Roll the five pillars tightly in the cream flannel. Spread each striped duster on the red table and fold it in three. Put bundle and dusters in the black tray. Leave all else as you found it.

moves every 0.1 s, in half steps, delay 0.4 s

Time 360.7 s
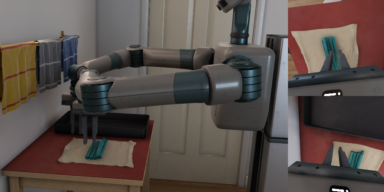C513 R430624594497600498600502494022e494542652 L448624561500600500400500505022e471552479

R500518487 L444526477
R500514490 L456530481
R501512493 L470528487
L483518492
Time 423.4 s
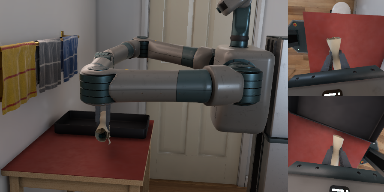C513 R460609591500600499599500512025e501531665 L464608557499600500401499488025e471544473

R498496506502492501496 L508498509500492500496
R500498500500498500500
R501498498500500500497 L501498498501500498497
R501498498
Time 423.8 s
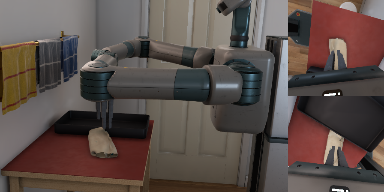C513 R457607596500600499595500530013e503531667 L467606564499600500405499470012e470543480

hold
L501498498500500500507
L504504495
L510514490500502500506
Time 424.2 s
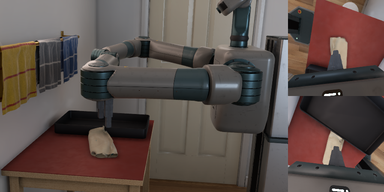C513 R456606597500600500594500534000e503532668 L468606565500600500406500467000e470543481

L516530482500506500500
L522542474500508500507
L524550468500508500500
L527554468502510501505
